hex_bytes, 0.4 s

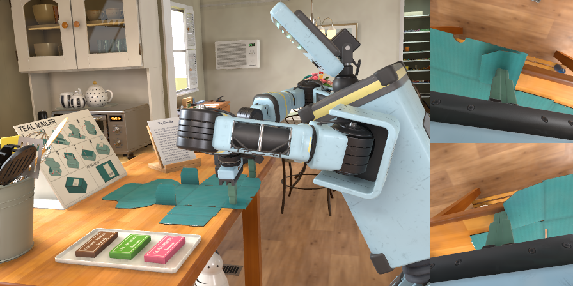R 114 430 1586, 2 100 4, -30 5 -95, 0. L 35 436 1333, 3 99 15, -30 15 -94, 0. Base. Camera 1365, -1 19 98, 100 5 0

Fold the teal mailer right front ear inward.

8047D577E800800800F45800800800800800800FFB800800800
